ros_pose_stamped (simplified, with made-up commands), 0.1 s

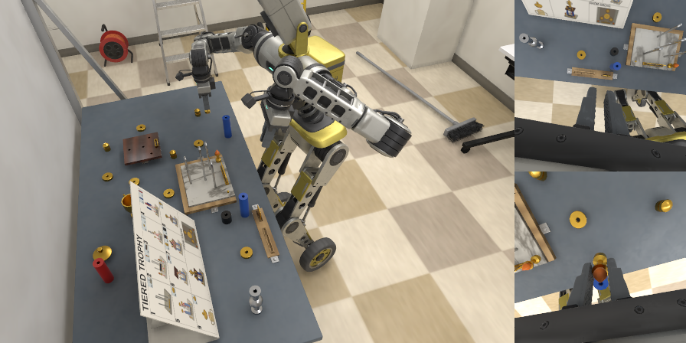R 282 -244 167, 0 0 -100, -35 -94 0, 21. L 335 288 405, 26 -10 -96, -37 -93 0, 13. Base. Camera 735 944 1106, -34 -60 -73, -85 52 -4
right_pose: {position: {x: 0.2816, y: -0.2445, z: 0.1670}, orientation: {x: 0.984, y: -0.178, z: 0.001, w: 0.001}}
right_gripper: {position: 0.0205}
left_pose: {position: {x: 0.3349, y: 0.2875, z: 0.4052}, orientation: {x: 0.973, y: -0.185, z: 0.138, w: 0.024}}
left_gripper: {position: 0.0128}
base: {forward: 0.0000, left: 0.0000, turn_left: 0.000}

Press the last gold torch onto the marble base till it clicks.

right_pose: {position: {x: 0.2849, y: -0.1917, z: 0.1680}, orientation: {x: 0.981, y: -0.195, z: -0.002, w: -0.003}}
right_gripper: {position: 0.0000}
left_pose: {position: {x: 0.3348, y: 0.2877, z: 0.4046}, orientation: {x: 0.973, y: -0.185, z: 0.138, w: 0.024}}
